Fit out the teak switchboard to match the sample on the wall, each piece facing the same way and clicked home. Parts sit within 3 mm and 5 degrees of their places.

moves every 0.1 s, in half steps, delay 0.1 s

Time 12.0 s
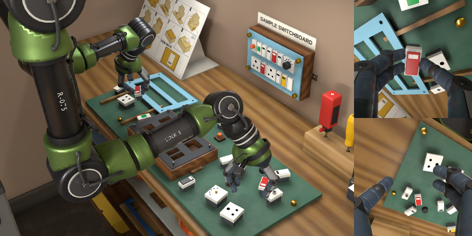C535 R533707466500600500409501542059t500461646i512537647m488537647e440655432 L456721606516598515402518488017t500517644i512483646m488483646e399653541

L605498426481388470500
L590498412474388477500
L577498399467388485500
L568498394464386490500
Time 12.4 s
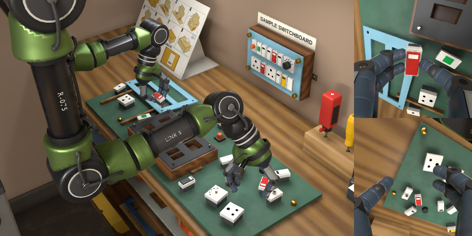C535 R533707466500600500409500542059t500461646i512537647m488537647e440655432 L474721591519597517438526426017t500517644i512483646m488483646e406651544

L562498390465386495500
L553500385466384503500
L547500383468384506500
L547500383470384510500
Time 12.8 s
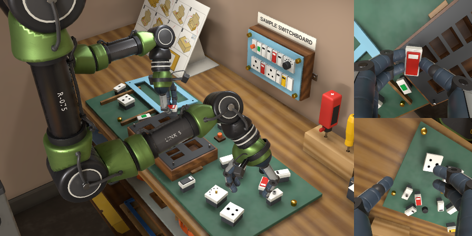C535 R533707466500600500409500542059t500461646i512537647m488537647e440655432 L484721573510599510497510401017t500517644i512483646m488483646e406651540

L544498396476392509500
L540498414482408506500
L529498440488434504500
L513500463493462503500
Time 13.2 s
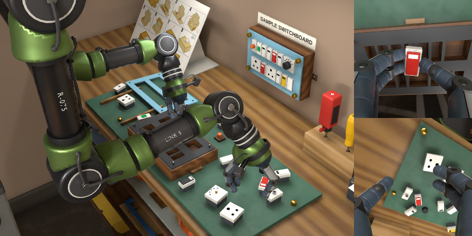C535 R533707465500600500409500542059t500461646i512537647m488537647e440655432 L490721558501600502549502413017t500517644i512483646m488483646e404653536

hold
L497500493498494499500
hold
hold
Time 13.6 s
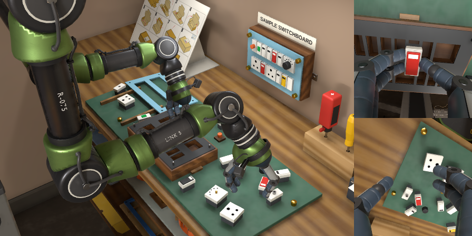C535 R533707466500600500409500542059t500461646i512537647m488537647e440655432 L491721556500600501555500417017t500517644i512483646m488483646e403653535

L498498499
Lt500486495i500515494m500515494
hold
hold
L500500500501502503500
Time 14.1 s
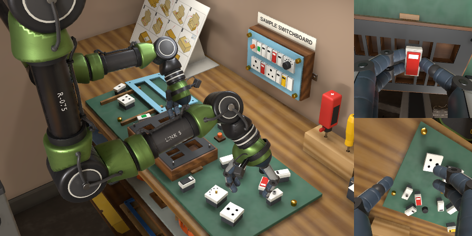C535 R533707465500600500409500542059t500461646i512537647m488537647e440655432 L491721556500600501555500417017t500517644i512483646m488483646e403653535

L500504500502502504500
L500510500504502505500
L500516500
L498520499502500504500
